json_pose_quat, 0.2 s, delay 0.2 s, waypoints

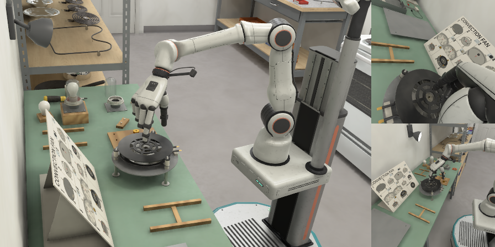R 573 -86 154, -4 3 -100, 83 56 -2, 84, tips 21 -3 178, 26 138 179, 7 67 140, -14 57 93, -31 55 85. Base. Camera 1146 1112 919, -44 -76 -48, -88 47 8
{"arm": {"position": [0.573, -0.086, 0.154], "rotation": [0.023, -0.467, -0.884, -0.002], "gripper": 0.084, "thumb": [0.021, -0.003, 0.178], "index": [0.026, 0.138, 0.179], "middle": [0.007, 0.067, 0.140], "ring": [-0.014, 0.057, 0.093], "little": [-0.031, 0.055, 0.085]}, "base": [0.000, 0.000, 0.000]}

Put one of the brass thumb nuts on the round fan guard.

{"arm": {"position": [0.572, -0.086, 0.154], "rotation": [0.026, -0.474, -0.880, -0.002], "gripper": 0.136, "thumb": [0.021, -0.015, 0.176], "index": [0.034, 0.148, 0.177], "middle": [0.009, 0.147, 0.178], "ring": [-0.014, 0.057, 0.094], "little": [-0.030, 0.055, 0.085]}}
